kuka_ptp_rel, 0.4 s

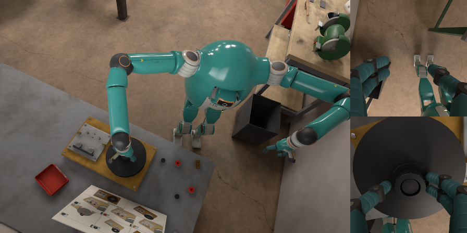R joints 107 94 -112 89 109 -70 135, 444 -500 148, 0 0 -100, -57 -82 0, 56, tips 0 -37 145, 12 36 146, -12 36 147. L joints 106 80 -85 117 -75 82 -34, 413 243 215, 1 0 -100, -3 -100 0, 62, tips 0 40 146, 12 -39 146, -12 -39 147. Torso joints 470. Base. Camera 681 -392 1103, -43 13 -89, -1 99 14

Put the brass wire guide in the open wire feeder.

R: PTP_REL {A1 0.93, A2 0.49, A3 0.62, A4 0.04, A5 -0.03, A6 -1.59, A7 0.03}
R: GRIP(61.2)
R: SET_thumb({thumb_x 0.0, thumb_y -1.9, thumb_z 0.0})
R: SET_index({index_x 0.0, index_y 0.2, index_z 0.5})
R: SET_middle({middle_x 0.0, middle_y 1.8, middle_z 0.8})
L: PTP_REL {A1 0.00, A2 0.05, A3 0.00, A4 0.04, A5 0.00, A6 -0.01, A7 -0.01}
L: GRIP(62.1)
